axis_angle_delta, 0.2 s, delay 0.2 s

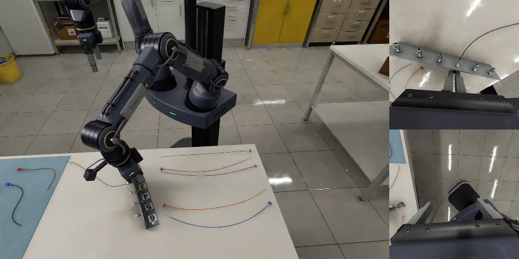R 388 -133 255, 0 1 -100, -61 -79 0, 110. L 556 302 54, -28 7 -96, -24 -97 0, 5. Camera 767 721 634, -57 -50 -66, -66 75 0

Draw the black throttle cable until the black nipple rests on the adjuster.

right position: 0.0 0.0 0.0
left position: 0.2 -0.1 0.0; rotation: 0.34 -0.93 0.15 0.1; gripper: 0.0
